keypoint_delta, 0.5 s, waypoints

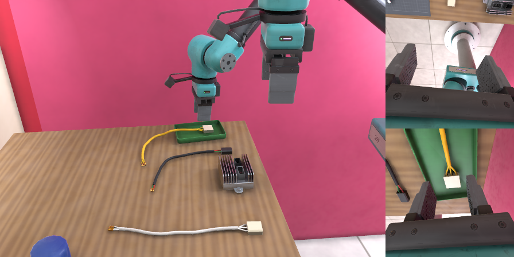R 13 476 996, -7 100 -1, -17 0 99, 49. L 133 221 567, 0 100 0, 7 0 100, 94. Camera 548, -1 47 88, 100 3 0

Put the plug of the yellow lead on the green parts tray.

R519451504499500499499500500
